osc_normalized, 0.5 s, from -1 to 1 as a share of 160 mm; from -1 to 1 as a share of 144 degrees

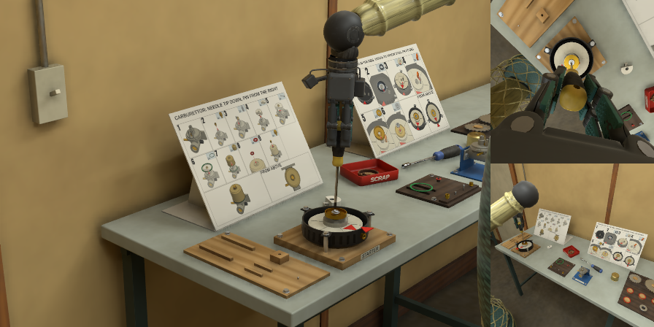R 616 -160 258, 1 1 -100, 47 -88 0, 31. Camera -315 1297 809, 60 -73 -34, -77 -63 -1

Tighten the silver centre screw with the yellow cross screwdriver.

[0.001, -0.002, -0.028, -0.001, -0.001, -0.011, 1.00]
